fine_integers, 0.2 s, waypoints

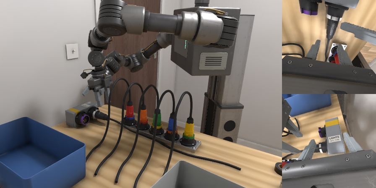R 565 -34 127, 50 65 -57, 78 -63 -4, 79. L 498 53 119, -14 7 -99, -67 -74 4, 49. Base. Camera 449 1031 496, -12 -94 -33, -99 12 2
56472,-3360,12712,-22301,-10367,-11418,7900,49773,5295,11933,-29051,11301,2419,4871,0,0,0

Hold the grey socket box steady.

57305,-3765,11393,-22333,-10243,-12049,7900,49732,5312,10793,-28786,10728,2422,4871,30,-1,1
